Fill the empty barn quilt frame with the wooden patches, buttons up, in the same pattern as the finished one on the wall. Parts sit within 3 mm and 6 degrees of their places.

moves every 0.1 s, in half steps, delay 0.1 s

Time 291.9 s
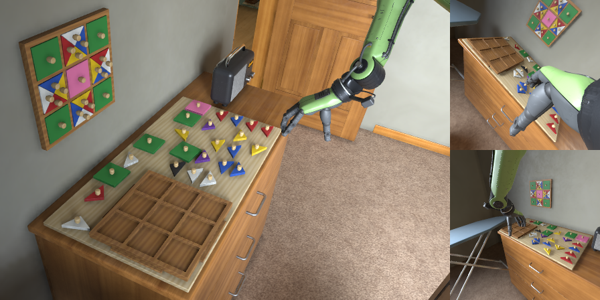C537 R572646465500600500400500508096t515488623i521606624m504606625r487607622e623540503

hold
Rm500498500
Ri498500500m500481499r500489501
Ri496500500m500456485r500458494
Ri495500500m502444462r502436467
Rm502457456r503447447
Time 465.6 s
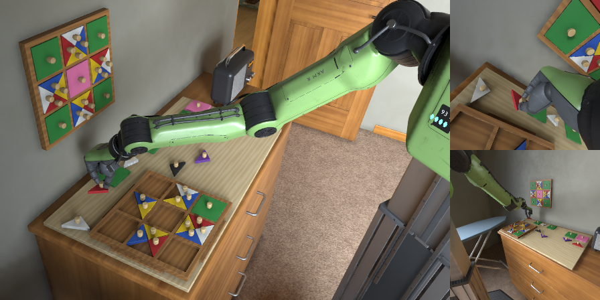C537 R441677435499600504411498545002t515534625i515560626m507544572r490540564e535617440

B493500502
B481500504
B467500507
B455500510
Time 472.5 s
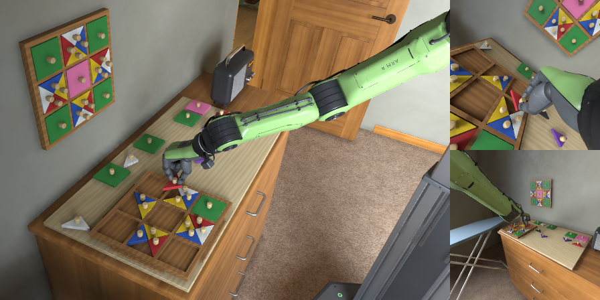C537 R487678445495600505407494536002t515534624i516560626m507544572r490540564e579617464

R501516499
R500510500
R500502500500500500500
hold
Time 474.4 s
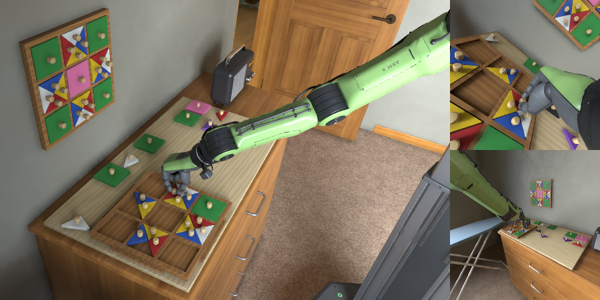C537 R487687444497600503406496533002t515534624i516560626m507544572r490540564e578617459

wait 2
R500498500t500501500i500499500
R500496500t500499500i500501500
R501496499t500498500i500502500
R501490499501500501500t500496500i500504500
R501480501501502501500t500495500i499505500
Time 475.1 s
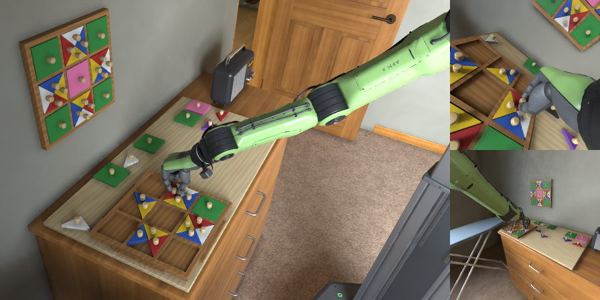C537 R487686444497600503406496533004t514533625i515561626m507544572r490540564e578617460

R497466508501508501500t500495500i499505500m500500501r500500501
R493462516501516499500m500500502r500500502
R489474520500520497500t501498500
R489490520497520497500
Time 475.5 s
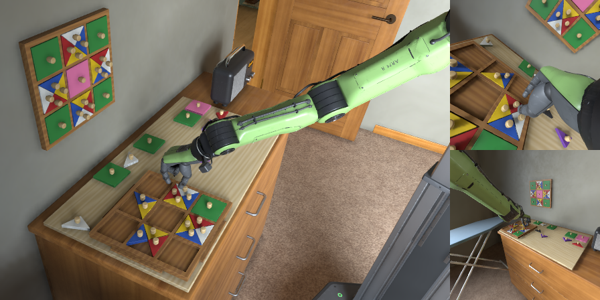C537 R486681446497600504408495538012t514528625i515566626m507544573r490540565e578616462

R493498516497514497500
R497500511499508499500
R500498506500504500500
hold
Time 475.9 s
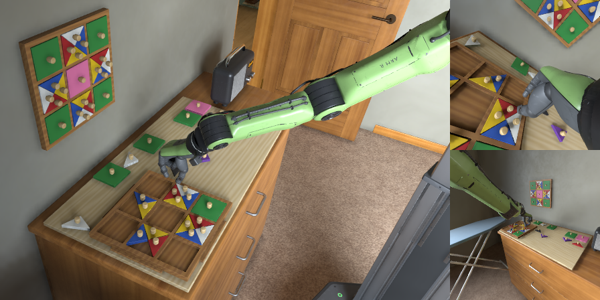C537 R484680449499600503412498547013t515527625i515566626m507544574r490540566e575614460

hold
hold
R500500500 B500500499
B504500493
B511500482
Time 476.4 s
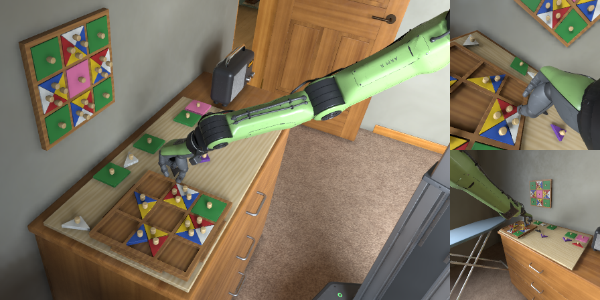C537 R484679449499600503412498548013t515527625i515566626m507544574r490540566e575614461

B520499469
R497504500 B527499456
B534498445
R499502501 B540498436
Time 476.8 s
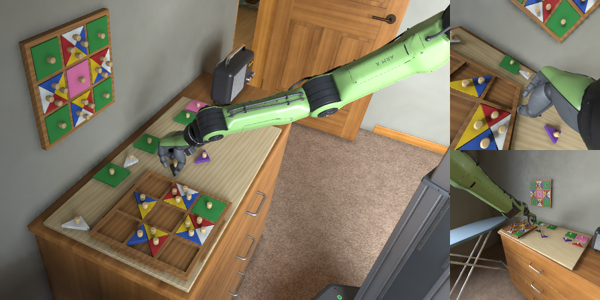C537 R482679460499600503416497555013t515527625i515566626m507544574r490540566e573614464

B544497429
B547497424
R499502501 B550496420
B551496419
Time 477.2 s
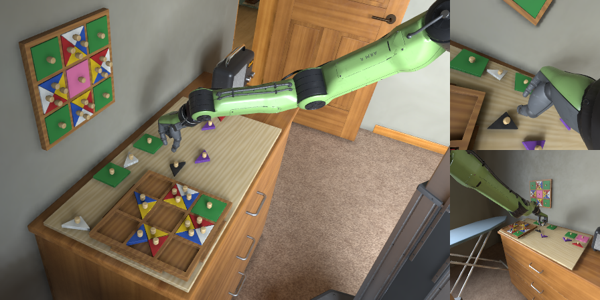C537 R478679487499600503429497570013t515527625i515566626m507544574r490540566e569614473

B550496420
B547497425
B543497431
B538497437
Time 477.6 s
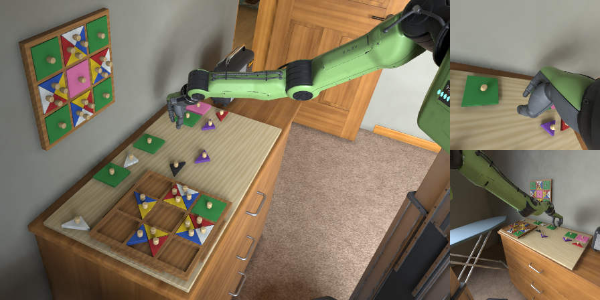C537 R480680518500600503447497585013t515527625i515566626m507544574r490540566e565614484

B533498447
R501498499 B526498460
B518499473
B510499484
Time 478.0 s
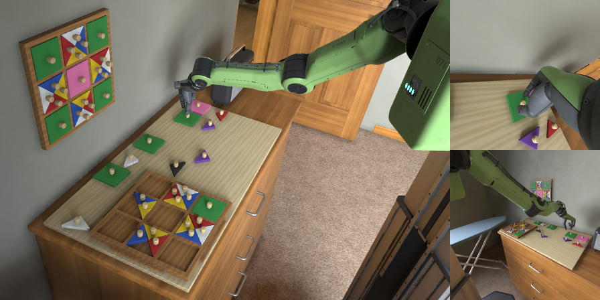C537 R486680539501600503461498592013t515527625i515566626m507544574r490540566e564614492

R501496496
hold
hold
hold
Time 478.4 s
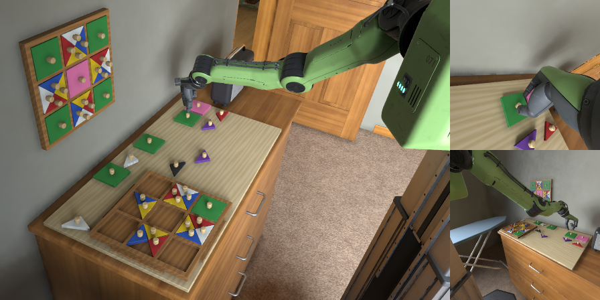C537 R486679542501600503463498593013t515527625i515566626m507544574r490540566e564614493

hold
hold
hold
hold
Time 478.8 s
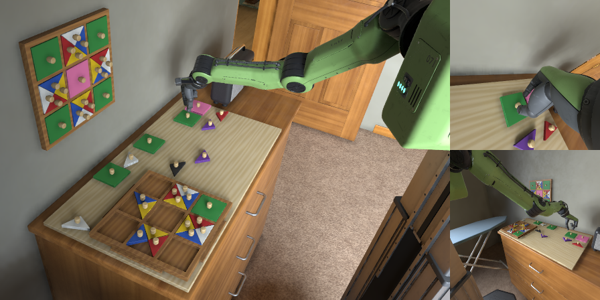C537 R487680542501600503463498593013t515527625i515566626m507544574r490540566e564614493

hold
hold
R501512504500500500500
R506524509
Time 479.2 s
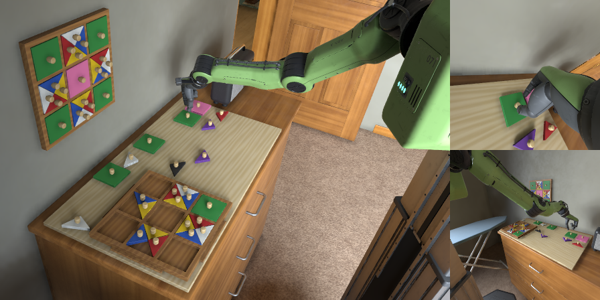C537 R487680542501600503463498593013t515527625i515566626m507544574r490540566e564614493

R506536509497498500500
R504542510497496500500
R503534506497496500500
R501520501
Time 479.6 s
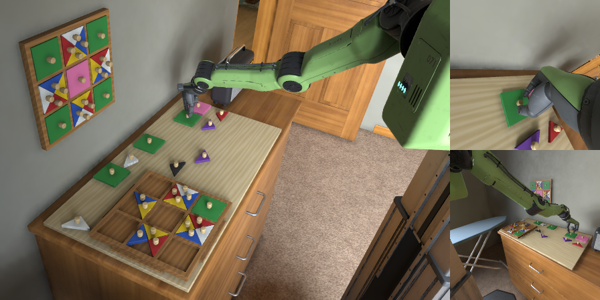C537 R488687544501600501461500592013t515527625i515566626m507544574r490540566e561613492

R500508500
hold
R500500500500500500500
hold
hold
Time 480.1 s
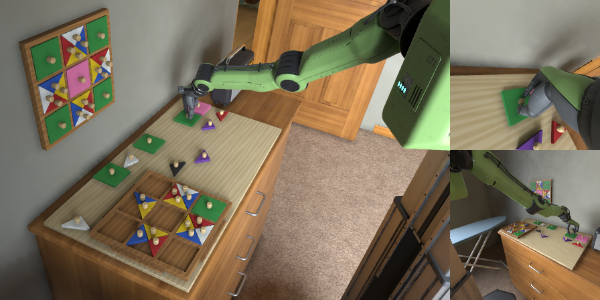C537 R488689544501600500461500592013t515527625i515566626m507544574r490540566e559613491

hold
R500502497t500506500i501493500
R499504496
Rt500506500i501492500
R499500499500500500500t500505500i501493500
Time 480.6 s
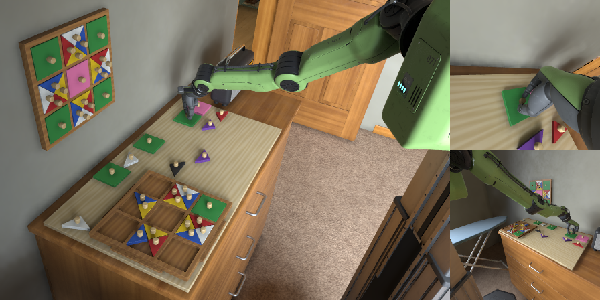C537 R488689544500600500461500592007t515531625i515562626m507544574r490540566e559613490

Rt500505500i501493500
Rt500502499i501496498
Rm500499499r500500499
R500500500i500497498m500499498r500500498
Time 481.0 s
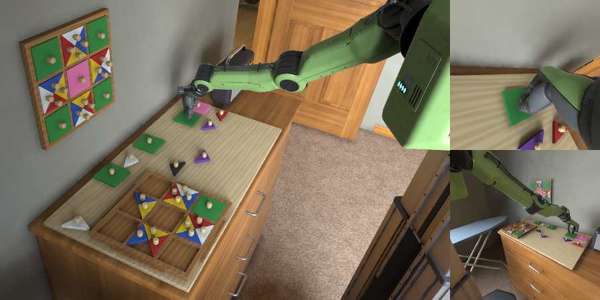C537 R488689544500600500461500592003t515533625i516558627m507544574r490540566e559613490

R500492500
R499478499503500500500
R499456493507500499500
R497440483507498496500
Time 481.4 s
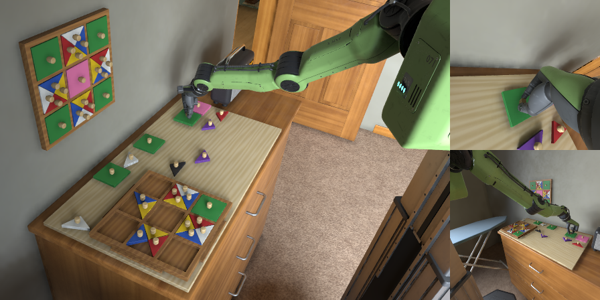C537 R487687544501600501461499592003t515532624i516558626m507543572r490540564e562614492

R489448449504488493500
R484468415501476490500
R482488391499468490500
R484494387499464490500
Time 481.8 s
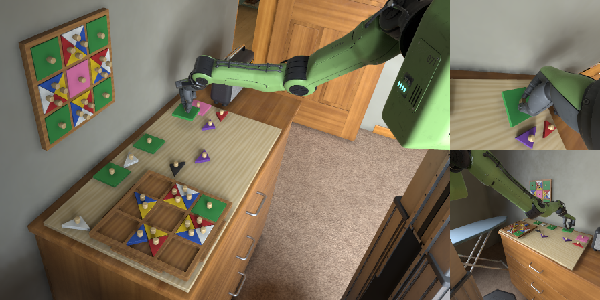C537 R486678535505600504453498588003t515532624i516558626m507543572r490540564e566617492

R487500387496464490500
R489500387494466491500
R491500385494466494500
R495498384494464494500
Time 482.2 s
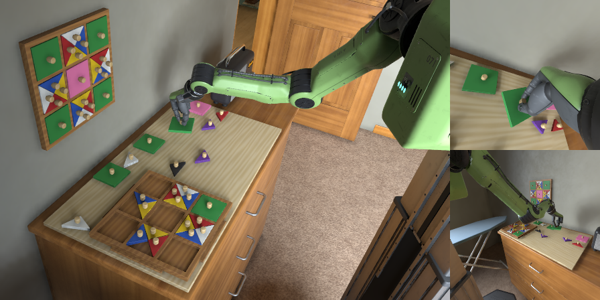C537 R484677509510599504431504572003t515532624i516558626m507543572r490540564e570624483

R501500384494464494500
R502500385494466494500
R505500385493466496500
R508500386493464499500
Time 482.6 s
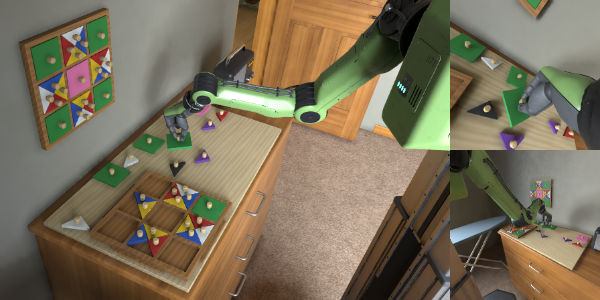C537 R484677489513599504417509555003t515532624i516558626m507543572r490540564e573629476

R511502386494464500500
R514502386493464501500
R516502386493464501500
R519502386494464503500
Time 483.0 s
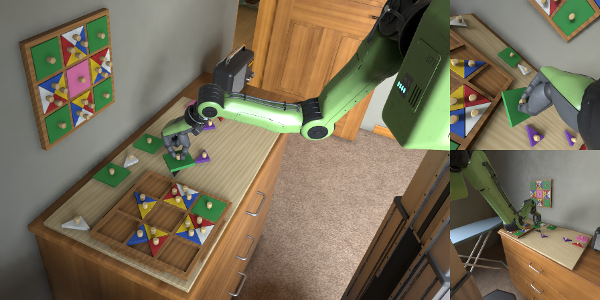C537 R486677466512599503406511532003t515532624i516558626m507543572r490540564e576634465

R521504387493462504500
R522504388493464507500
R525504391494464508500
R526502398496466510500
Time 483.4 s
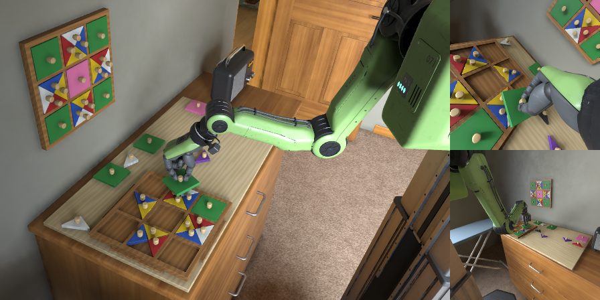C537 R490677444509600501401509506003t515532624i516558626m507543572r490540564e582638452

R523502412496472510500
R519502431497478508500
R513500453497484506500
R509500472499490504500
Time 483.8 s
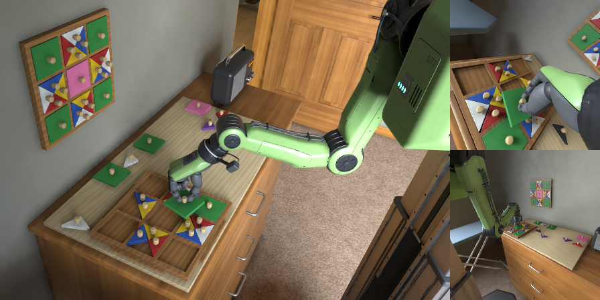C537 R495678425501600500401501484003t515532624i516558626m507543572r490540564e590639438

R503500486
hold
hold
hold
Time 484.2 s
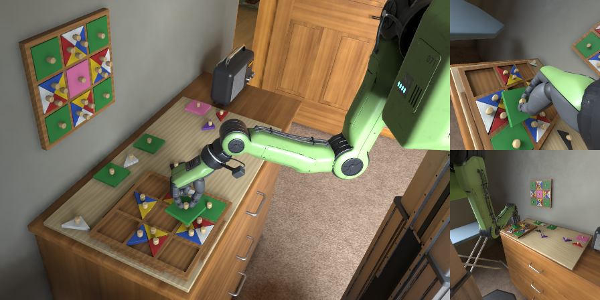C537 R496678422500600500402500481003t515532624i516558626m507543572r490540564e591639437

B500500505
B500500518
R501498499 B500500537
R500498497 B500500554
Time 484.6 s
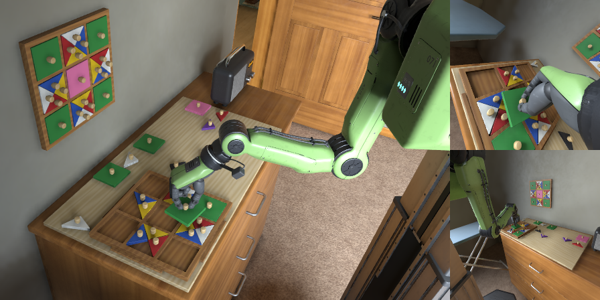C537 R495678420500600500402500479003t515532624i516558626m507543572r490540564e590639436

R500500497 B500500564
B500500565
B500500557
B500500542
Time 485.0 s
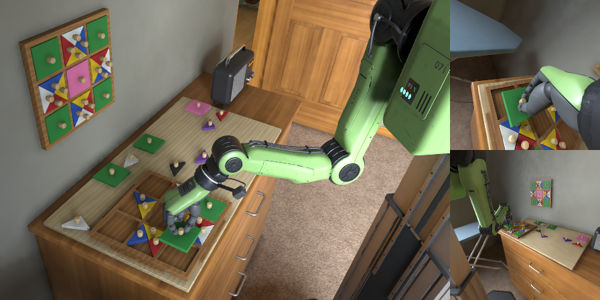C537 R494678398500600499407500463003t515532624i516558626m507543572r490540564e585639430

B501500523
hold
R500500503
hold
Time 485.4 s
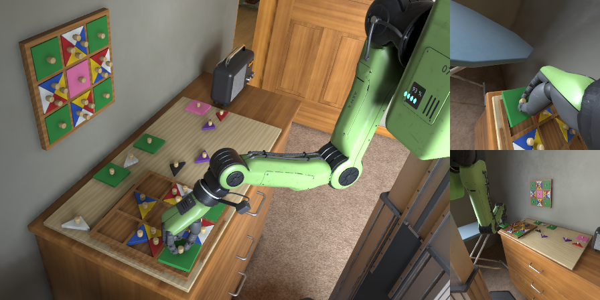C537 R495678388500600500410500456003t515532624i516558626m507543572r490540564e583639427

hold
hold
R500500508500504500500
R497500520500506500500
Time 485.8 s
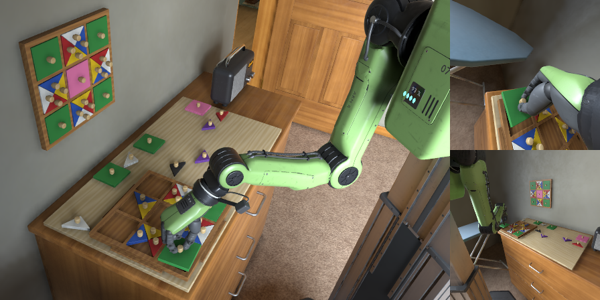C537 R495678389500600500410500456003t515532624i516558626m507543572r490540564e583639427

R494506531500510500500
R494514534500512500500
R497518525501510499500
R498514513
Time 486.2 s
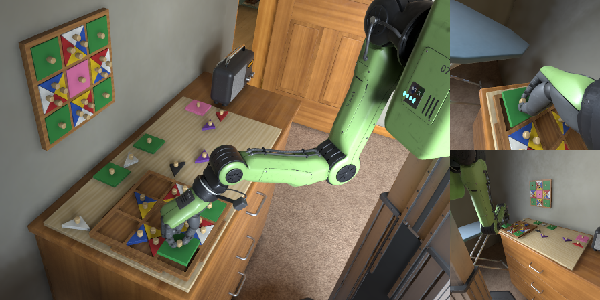C537 R494679394500600500408500462003t515532624i516558626m507543572r490540564e583640432

R500508503
R500504500
hold
hold
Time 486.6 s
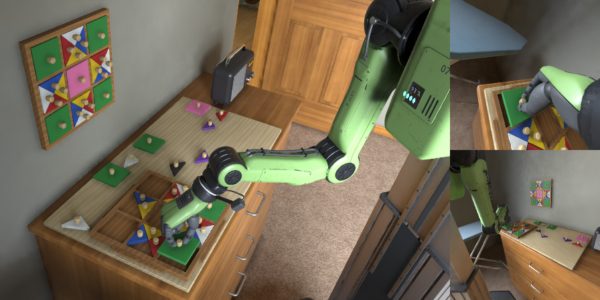C537 R494681395501600500407501464003t515532624i516558626m507543572r490540564e583640433

hold
R500508497500500500500
R503516494
R503520494499498501500
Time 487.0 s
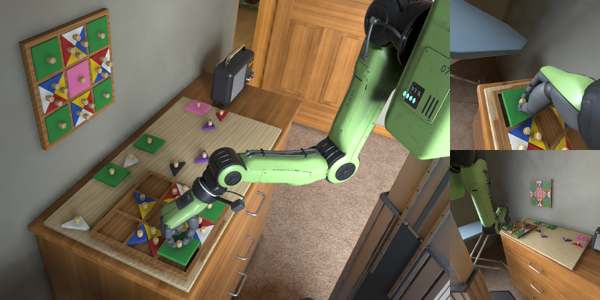C537 R494682395501600500407501463003t515532624i516558626m507543572r490540564e583640433

R501518499
R500516500
R500514500500500500500
R500508500
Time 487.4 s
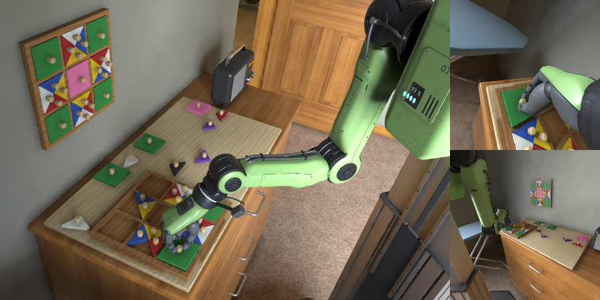C537 R494686395500600500407500463003t515533624i516558626m507543572r490540564e584640433

hold
hold
hold
R500500500
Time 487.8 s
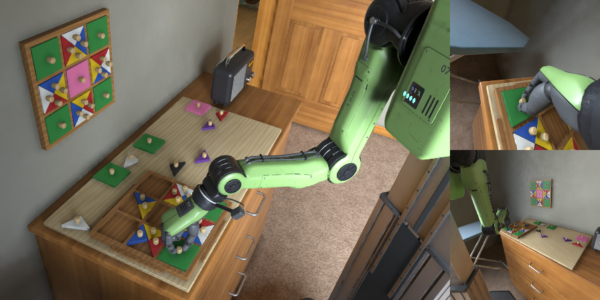C537 R494687395500600500407500463003t515533624i516558626m507543572r490540564e584640433

hold
hold
Rt500501500i500499500
R500498500t500501500i500499500
Rt500498500i500501500
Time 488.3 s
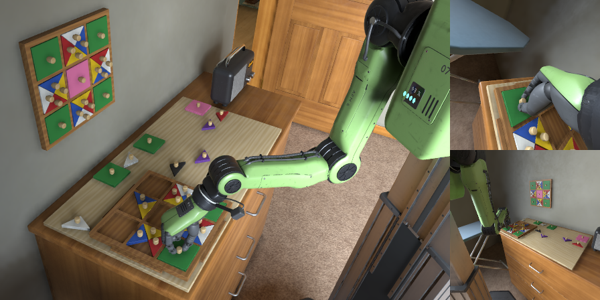C537 R494687395500600500407500463003t515532625i516559626m507543572r490540564e584640433

R500496500t500497500i500503500
R500488500t500496500i499504500
R499478504500502500500t500495500i499508500m500500501r500500501
R489468520501508496500t500498500
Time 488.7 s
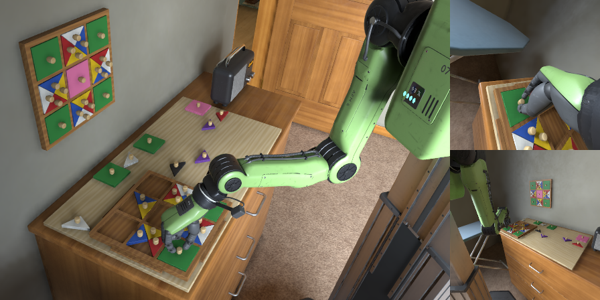C537 R494685395500600500407500463008t515529625i515561626m507543572r490540564e584640433

R476466541503516492500t500499500i500504499m500500502r500500502
R463476565504526490500
R457492582504534490500
R456498592504538490500
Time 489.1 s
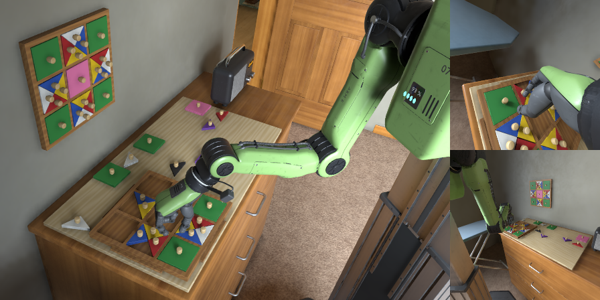C537 R489680404505600501403505476012t515527625i515566625m507543574r490540566e579639437

R455498594506538492500
R457498596506538494500
R457500599507538496500
R460500602507536499500
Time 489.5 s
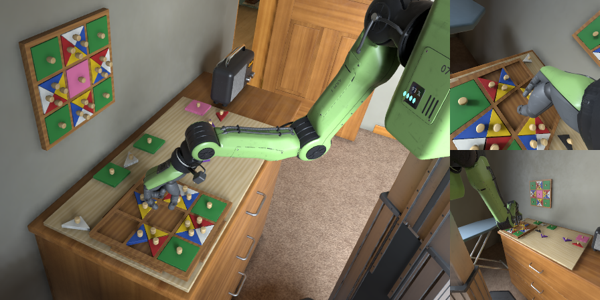C537 R481680423511599502401511503012t515527625i515566625m507543574r490540566e569636448

R460500604506536500500
R462498604507538501500
R464498606506538503500
R465498607506538503500
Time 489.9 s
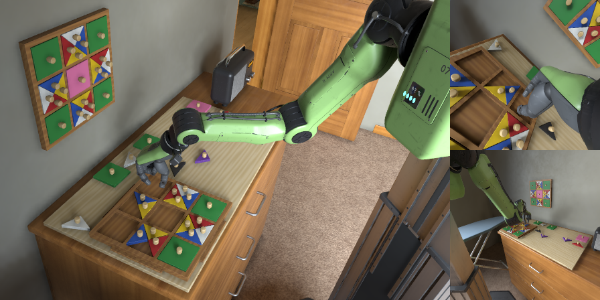C537 R473680444512599503405511530012t515527625i515566625m507543574r490540566e561632458

R470498609506538506500
R472498609504538507500
R474498610504538507500
R478498612504536507500
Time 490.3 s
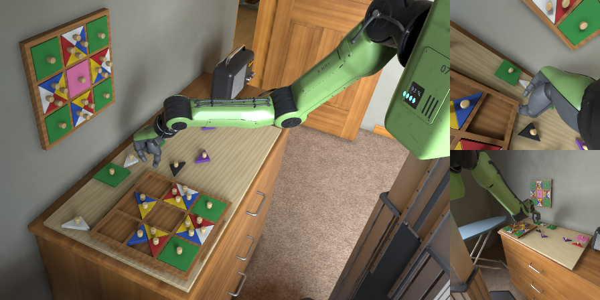C537 R466680466510599503416506554012t515527625i515566625m507543574r490540566e555626466

R481496612503536509500
R484498609503536509500
R487498603501534510500
R492496589501528510500
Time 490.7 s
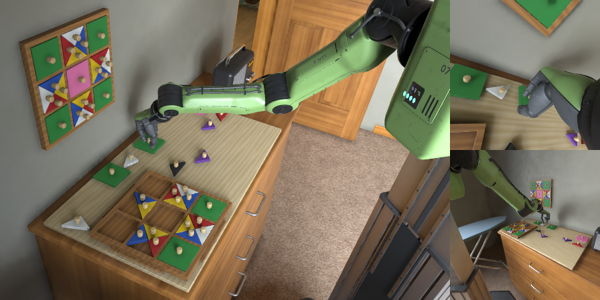C537 R461680488505600503433501574012t515527625i515566625m507543574r490540566e550620473

R497496571501522507500
R500496548500516506500
R500498531501510504500
hold
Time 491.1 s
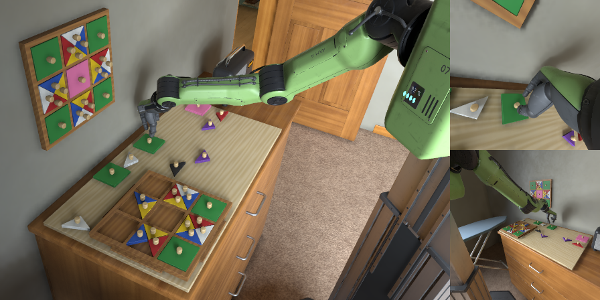C537 R460680501500600503445498583012t515527625i515566625m507543574r490540566e547616476

R501498504
hold
hold
hold
hold
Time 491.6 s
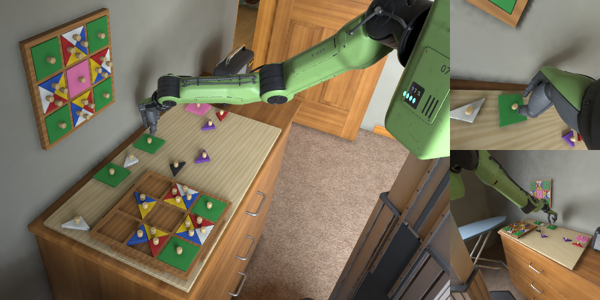C537 R460680502500600503445497584012t515527625i515566625m507543574r490540566e547616477

R500510500
R501522499497498500500
R501536499497496500500
R501542499497494500500
R501536499497494500500
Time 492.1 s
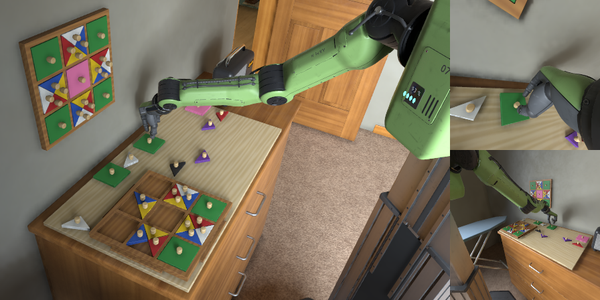C537 R460684502500600502444498583012t515527625i515566625m507543574r490540566e547616476

R500522500
R500510500
hold
R501500499500500500500
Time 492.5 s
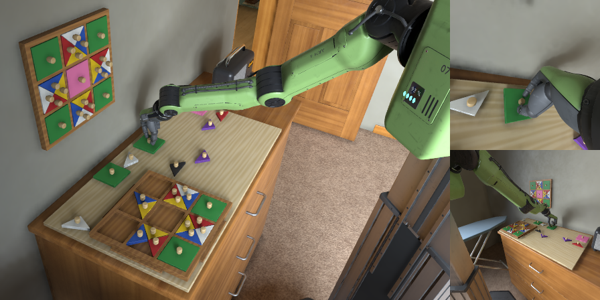C537 R460689502500600500442500581012t515527625i515566625m507543574r490540566e545617474

R500500500
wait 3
R499502499t500506500i500496500
hold
Rt500506500i500496500
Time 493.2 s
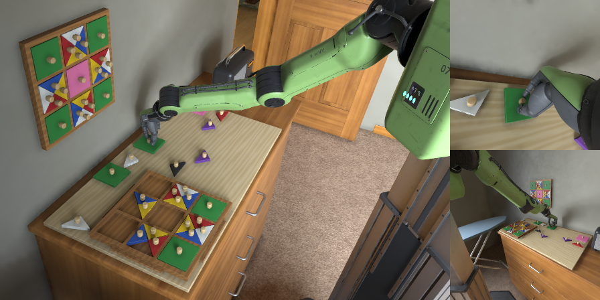C537 R460690502500600500442500581009t515530625i515565625m507543574r490540566e545616474

R500500500500500500500t500505500i500496500
Rt500505500i500496500
Rt500505500i500496500
Rt500502499i500499500
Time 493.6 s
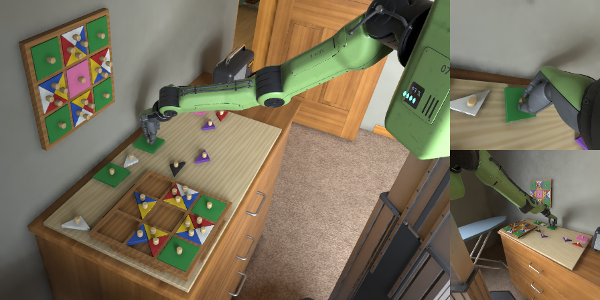C537 R460690502500600500442500581002t515535625i515561626m507543574r490540566e545616473

R500498500t500503499i500498499m500500499r500500499
R500490500m500500498r500500498
R501476499503502500500
R509452497506506500500t500502499
R518436496506514500500
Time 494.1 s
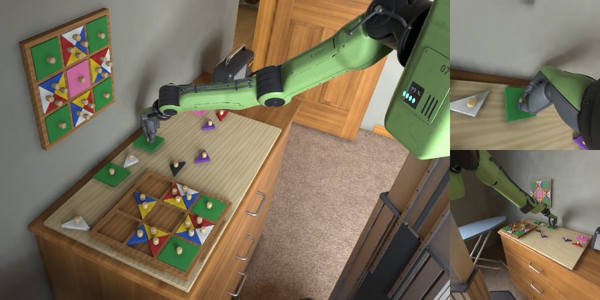C537 R460686502500600501443499582002t515535625i515561625m507543572r490540564e547617476

R534448495503524500500
R548474492499532499500
R558494491499538499500
R559498492499538499500
